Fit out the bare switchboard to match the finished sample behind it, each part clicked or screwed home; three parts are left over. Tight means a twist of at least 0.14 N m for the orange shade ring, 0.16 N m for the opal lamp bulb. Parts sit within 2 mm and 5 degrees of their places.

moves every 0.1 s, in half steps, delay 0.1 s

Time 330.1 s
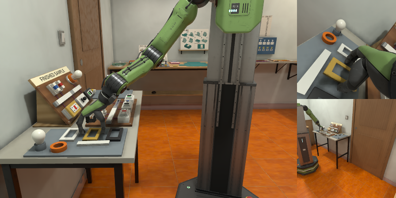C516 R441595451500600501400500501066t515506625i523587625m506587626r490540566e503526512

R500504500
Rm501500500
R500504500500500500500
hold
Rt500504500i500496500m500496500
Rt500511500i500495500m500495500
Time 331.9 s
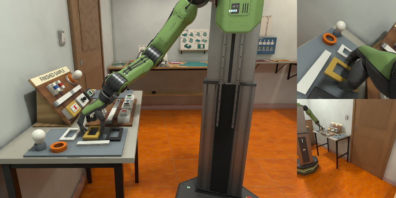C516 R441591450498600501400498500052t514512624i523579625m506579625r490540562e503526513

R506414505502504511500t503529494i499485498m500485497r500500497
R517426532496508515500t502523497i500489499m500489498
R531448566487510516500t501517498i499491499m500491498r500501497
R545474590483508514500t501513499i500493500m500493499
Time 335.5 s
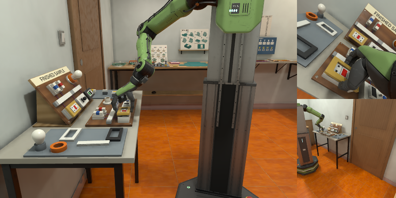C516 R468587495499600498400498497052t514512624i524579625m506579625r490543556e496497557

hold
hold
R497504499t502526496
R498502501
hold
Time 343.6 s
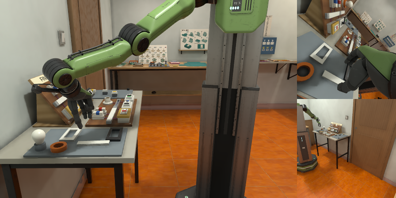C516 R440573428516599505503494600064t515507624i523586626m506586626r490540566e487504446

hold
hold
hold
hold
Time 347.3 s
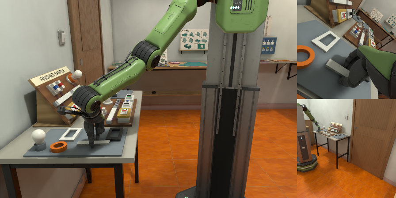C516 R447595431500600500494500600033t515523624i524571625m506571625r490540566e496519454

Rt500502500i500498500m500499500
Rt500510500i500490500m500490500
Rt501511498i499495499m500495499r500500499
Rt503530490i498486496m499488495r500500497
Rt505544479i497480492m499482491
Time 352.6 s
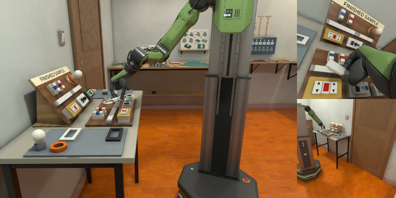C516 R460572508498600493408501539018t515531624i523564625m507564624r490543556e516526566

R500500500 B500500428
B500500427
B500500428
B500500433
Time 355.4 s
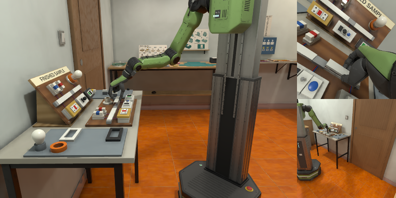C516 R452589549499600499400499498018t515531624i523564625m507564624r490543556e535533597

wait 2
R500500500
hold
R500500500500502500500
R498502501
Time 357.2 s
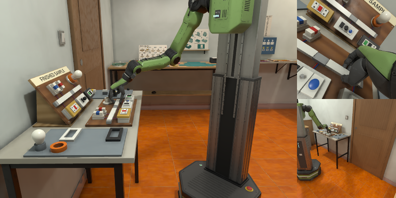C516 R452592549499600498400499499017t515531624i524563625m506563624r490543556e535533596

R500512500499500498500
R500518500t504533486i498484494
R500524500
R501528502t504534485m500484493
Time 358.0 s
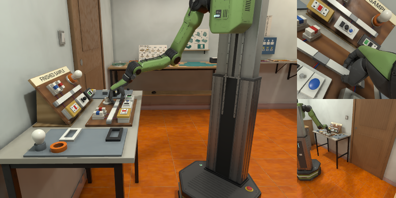C516 R452594549499600497400499499017t515531624i524563624m507563623r490543556e535533595

R500494500502500499500i497484494m499485494
R500490500
hold
hold
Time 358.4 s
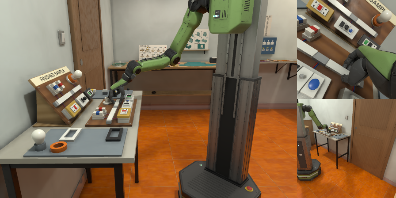C516 R452593549500600498400500499017t515531624i524563624m507563624r490543556e535534596

R500498500t503527489i498488496m498489495
R500500500t501509498i499496499m499496499
Rt500499500i500501500m500501500
R500492500t500498500i500502500m501502500
R502468499501502502500t500498500i500503500m501503500
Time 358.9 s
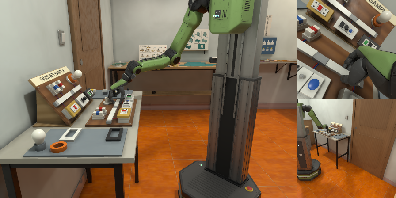C516 R452593549499600498400499499021t515528624i524565625m507565625r490543556e535533596

R501440497502502503500t500497500i500504500m501504500
R501426497505502504500t500495500m500504500r500498504
R497420499505504504500r500499505
R480418506505508504500i500501501m499502501r500500506
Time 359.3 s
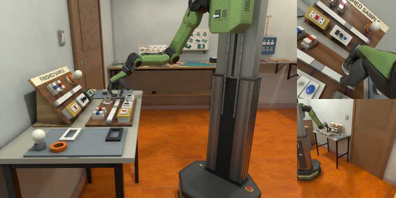C516 R452579549497600500400497500029t515524624i524569625m507569624r490542558e534532598

R461416514506512505500i500501501r500499506
R443416522508518504500
R432418527507522503500r500499503
R428416530504526502500
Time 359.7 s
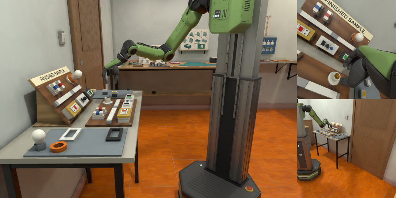C516 R442561553494600506401493511032t515523624i524570626m507571625r490540565e526527598

R434412531501528502500r500500501
R437410528499530498500
R444412524497530495500
R455424516494526495500
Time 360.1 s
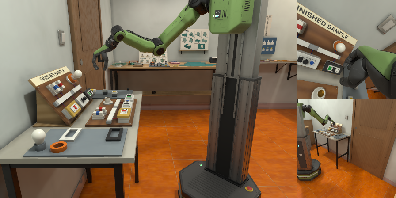C516 R428542559496600506405494532032t515523624i524570626m507571625r490540566e512518592

R471444510495520496500
R486470507496510498500
hold
hold
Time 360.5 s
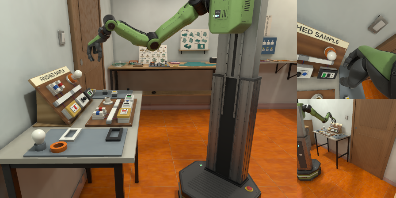C516 R422532560499600503410498543032t515523624i524570626m507571625r490540566e504510587

R501500502500500500500
hold
B505500508
B514500523
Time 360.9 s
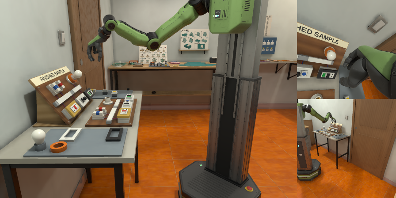C516 R422532561499600503410498543032t515523624i524570626m507571625r490540566e504510587

R498500494 B524501540
R497504488 B532502553
B538502562
B542502567
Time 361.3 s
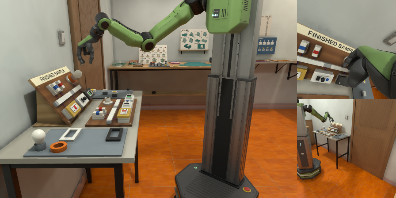C516 R416532527499600503405498531032t515523624i524570626m507571625r490540566e495510568

R503498501 B542503569
B540503567
B536502558
B530501546
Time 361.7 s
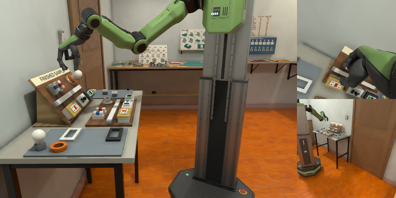C516 R415533473499600503401498511032t515523624i524570626m507571625r490540566e484510530

B521501534
R500496507 B512500520
hold
R500496507
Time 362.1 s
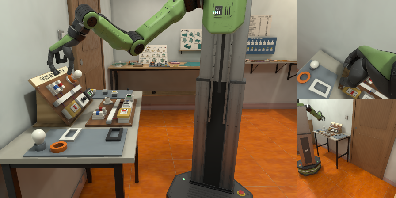C516 R418533451498600503400498502032t515523624i524570626m507571625r490540566e481510509

hold
hold
hold
hold
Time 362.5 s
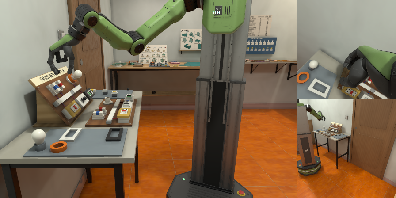C516 R418532452498600503400498503032t515523624i524570626m507571625r490540566e481509509

R501506502e500506500
R499516503e500518500
R500530500e500530500
R499540498e500538500
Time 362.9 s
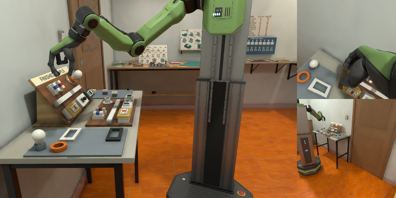C516 R418535452498600503400498503032t515523624i524570626m507571625r490540566e481511509

R500550500e501544502
R501550502e501544502
R501542502e501542502
R500538500e500540500
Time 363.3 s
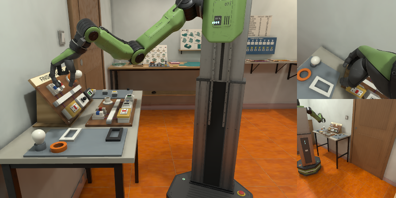C516 R418545452498600503400498503032t515523624i524570626m507571625r490540566e482520510

R502538499e500540500
R502538499e499540498
R500538500e499540498
R500538500e499540498
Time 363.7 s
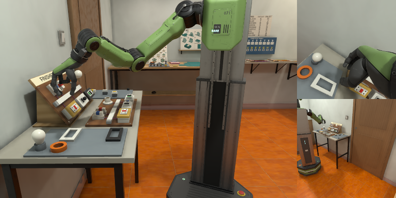C516 R418554452498600503400498502032t515523624i524570626m507571625r490540566e482529510

R500538500e500540500
R500540500e500540500
R500540500e500540500
R500538500e500540500
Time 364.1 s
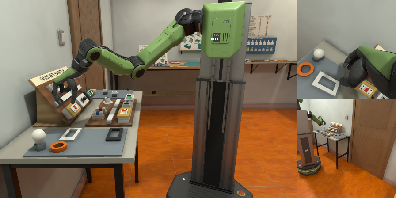C516 R418563452498600503400498502032t515523624i524570626m507571625r490540566e482538510

R500538500e500540500
R500536500e499540498
R500528500e498538497
R502516499e499524498
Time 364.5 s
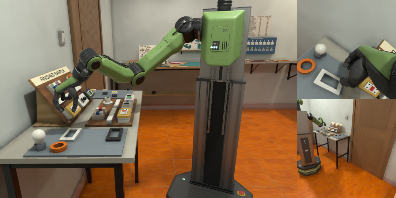C516 R418571452498600503400498502032t515523624i524570626m507571625r490540566e481547510

hold
hold
R501500502
hold
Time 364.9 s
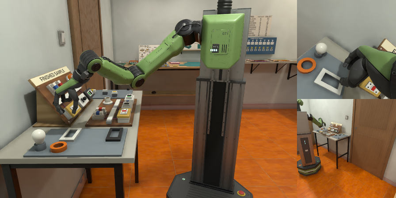C516 R418572452498600503400498502032t515523624i524570626m507571625r490540566e481549509

hold
R505502489499498498500t500493500i500508500m500507500
R509502482498498497500t500484500i500516500m500516500
R507500485t500485500i500516500m500515500
hold
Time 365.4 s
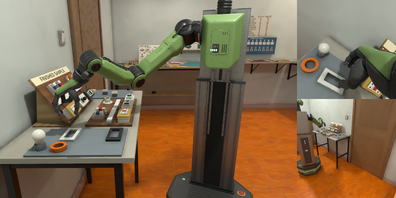C516 R419572450500600502400500502054t515513624i524581626m507582626r490540566e482549508

hold
hold
R499528503t500499500
R498558508
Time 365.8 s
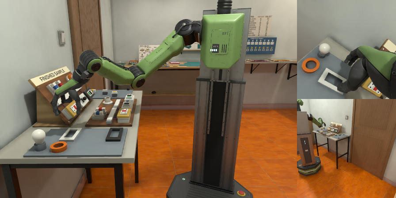C516 R419573449500600501400500502066t515507624i524588626m507587625r490540566e482549507

R500572510
R499572506500498500500
R501566502497496499500
R501554502
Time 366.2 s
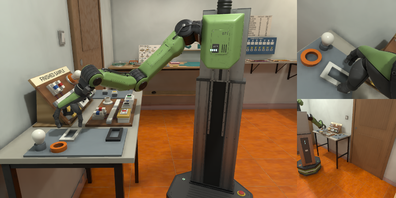C516 R418588451500600501400500500066t515506624i524588626m507587625r490540566e484554511

R501538502
R500526500
R502514499
R502506499500500500500
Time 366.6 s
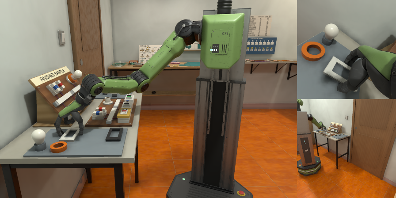C516 R418595451500600500400500499066t515506624i524588626m506587625r490540566e486556512

hold
R500504500500500500500
hold
Rm499500500
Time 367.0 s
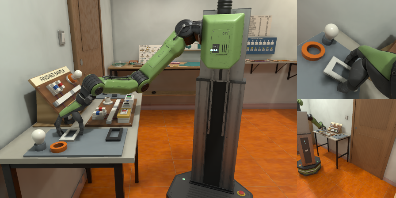C516 R419595451499600500400499499066t515506624i524588626m507587625r490540566e486556512

Rt500505500i500497499m499496500
Rt500506500i500490499m499495500
Ri500495500m500495500
R502504499t500505500i500494500m500495500
Rt500505500i500499500m500495500
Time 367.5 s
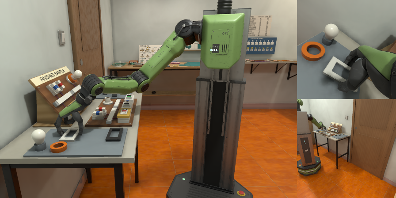C516 R418595451500600500400500499059t515509624i524581625m506585625r490540566e486556512

Rt500501500
Rm500495500
hold
Rm500495500
hold
Rt500510500i499495500
Rt502527496i499487499m500489498r500500498
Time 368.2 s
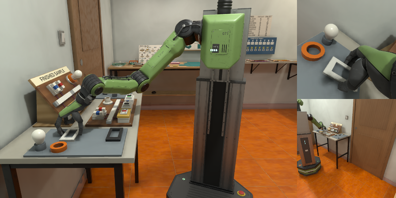C516 R418595451500600500400499499057t515509624i524581625m506582625r490540566e486556512

Rt503543489i498479496m499481495r500500497
Rt504545486i498477495m499481494r500500497
R499500498t504543487i498476495m499480494r500500497
R497474499503500501500t504539490i498478496m500482496r500500497
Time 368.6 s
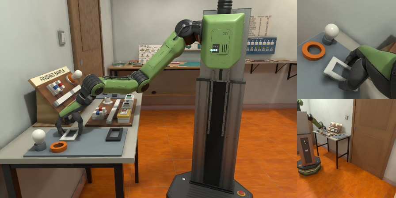C516 R419595451500600500400500499052t514513624i524579625m506580625r490541563e486556512

R497444499504500502500t503533492i499482497m500485496r500500497
R499422498502500503500t502525495i499486498m500489498r500500497
R507416500502500503500t502517498i499491499m500493499r500501497
R529422504503496505500t501508500i499495500m500497500r500501497
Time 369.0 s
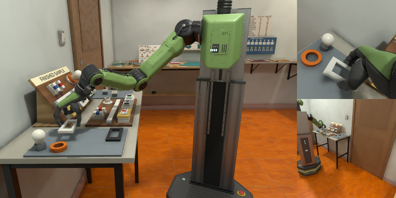C516 R418583451498600502400498499052t514512624i524579625m506580625r490541559e484554511

R556440510506492505500t501505500i499496500m500499500
R587466513505486504500t501509499i499494499m500497499r500501500
R608488513504482502500t502517498i499491499m500494499
R617500512502480499500t502527495i499486498m499489497
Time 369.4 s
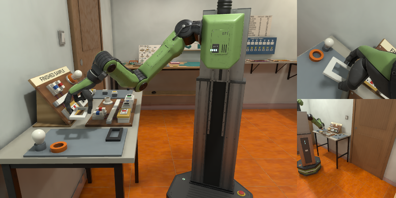C516 R433572453494600504401494491054t515511624i524579625m507580625r490542557e485555515

R612502508498482497500t503537491i499480497m499484496
R593502502497486495500
R569502499497490492500t503534492i498481496r500501499
R538504496t503531494i498483497m500486497
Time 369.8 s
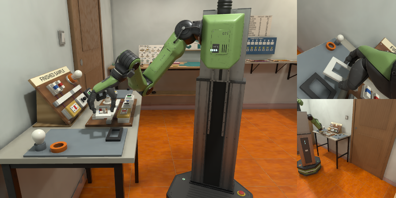C516 R454572455495600502402495479052t515513624i524579626m506580625r490542557e492563522

Rt503527495i498485498m500488498
R503502498t502523496i499488498m500491498
Rt502520497i499489498m500492498
Rt501516498i499491499m500494499 B499500499
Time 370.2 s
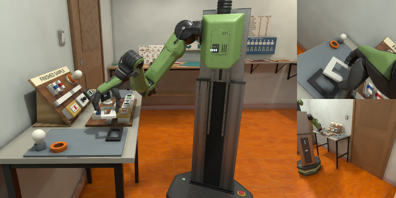C516 R457572455497600501402497478052t515512624i524579626m506580625r490543556e494565521

Ri499490499 B492500495
Rt501519497i499488498m499492498 B480500486
Rt502524496i499486498m499489498 B466501475
R501494509t502527495i499485497m499488497 B454502465
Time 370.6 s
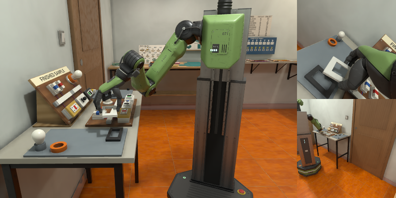C516 R458573462497600502402497480053t515512624i524579625m506580625r490543556e495565526

Rt502528495i499485498m500488497 B445502461
R502498503 B441502461
Rt502527495 B441503460
B445502462
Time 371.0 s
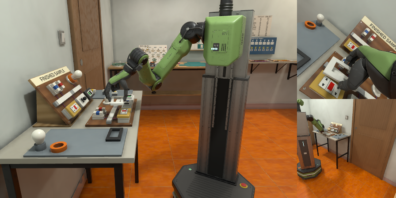C516 R461572500497600502400497492052t515512624i524579625m506580625r490543556e505565557

B453502469
Rt502526496i499486498m500490498 B464501476
B477501485
R498502494
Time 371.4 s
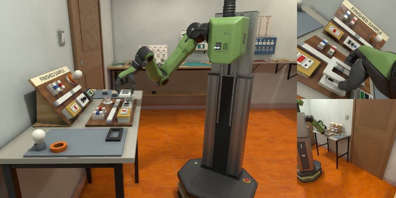C516 R468572529497600502400497501052t515512624i524579625m507580625r490543556e517565584

Rt502524496i498487498m499490498
R497502495
Rt501523496
hold
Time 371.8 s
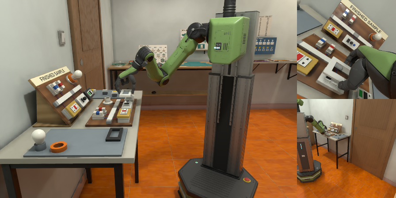C516 R467573530497600502400497501052t515512624i524579625m506580625r490543556e518565587

Rt502524496
hold
hold
hold
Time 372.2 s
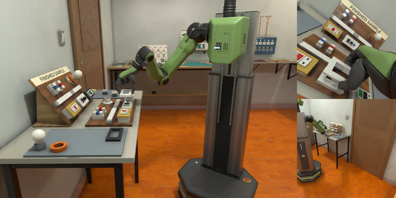C516 R468572530497600502400497501052t515512624i524579625m506580625r490543556e518565586

R501502502t501525496i499486498
R503516501
R502530499497502499500
R502534499
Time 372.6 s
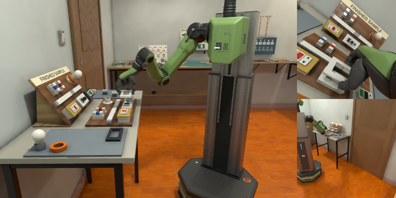C516 R468575530497600502400497501052t515512624i524579625m506580625r490543556e519565587

R503528501497500499500
R502516499
R502506499
hold
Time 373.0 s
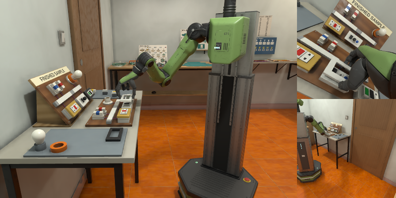C516 R468580530498600500400498501052t515512624i524579625m506580625r490543556e521567589

hold
R499510498499500498500
R499520498
R500526500501500497500
R502524499
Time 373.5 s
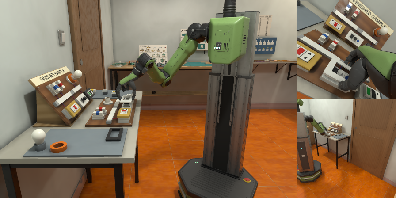C516 R468582530498600500400498502052t515512624i524579625m506580625r490543556e522567590

R502516499499500498500
R500510500
R500508500
R500508500
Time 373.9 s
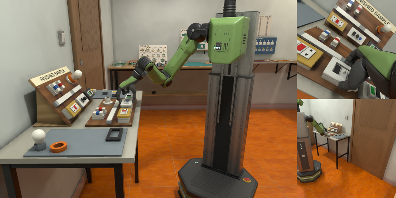C516 R468586530500600500400500502052t515512624i524579625m506580625r490543556e523568590

R500508500
R500510500
hold
R499510503t504525496m500489498
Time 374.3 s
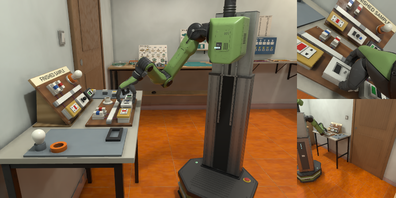C516 R468586529500600499400500501052t514512624i524579625m506580625r490543556e524568590

hold
R499508503
Rt503526496i499485498
hold
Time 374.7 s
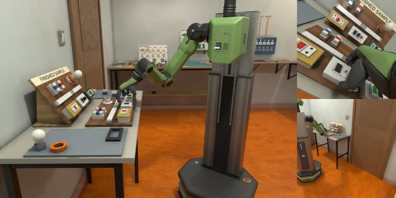C516 R468588530500600499400500501052t515512624i524579625m506580625r490543556e524569591

R500500500t504538490i498479496m499483495
R500504500t504546485i498475494m499479493
R500512500499500498500t505547485i498474494m500478494
R500524500t505547484m500479494
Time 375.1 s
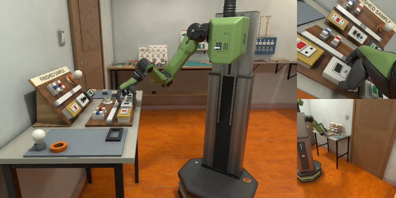C516 R468588530500600499400500501052t515512624i524579625m506579625r490543556e524569591

R500530500
hold
hold
hold
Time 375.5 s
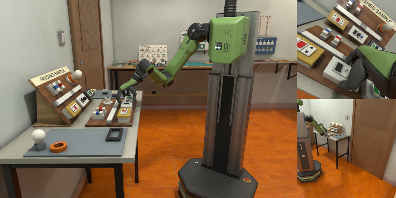C516 R468589530499600498400499501051t515513624i524579625m506579625r490543556e525569592

R498514501
R498506501
R500500500502500499500
R500494500
